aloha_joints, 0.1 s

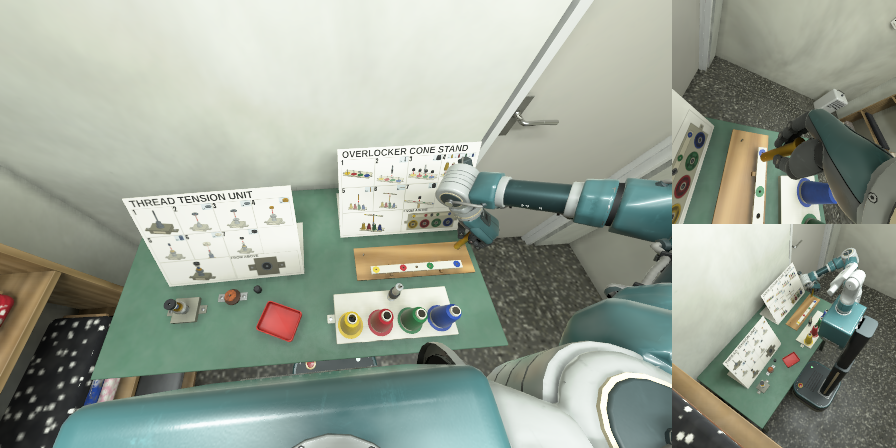R joints 82 67 -115 110 -118 96 -16, 384 -389 168, 1 -1 -100, -40 -92 0, 10, tips 15 34 124, 24 58 125, 7 61 125, -10 40 60, -21 40 55. Torso joints 833. Base. Head -5 60. Camera 119 -11 757, 50 -4 -87, -9 -100 0
[1.431, 1.176, -2.007, 1.915, -2.052, 1.679, -0.288, 0.10, 0.015, 0.034, 0.124, 0.024, 0.058, 0.125, 0.007, 0.061, 0.125, -0.010, 0.040, 0.060, -0.021, 0.040, 0.055, 0.833, 0.000, 0.000, 0.000, -0.087, 1.049]

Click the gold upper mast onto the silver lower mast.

[1.443, 1.155, -1.957, 2.036, -1.939, 1.797, -0.101, 0.00, 0.016, 0.045, 0.121, 0.023, 0.053, 0.124, 0.006, 0.054, 0.123, -0.010, 0.041, 0.057, -0.021, 0.040, 0.053, 0.833, 0.000, 0.000, 0.000, -0.086, 1.047]
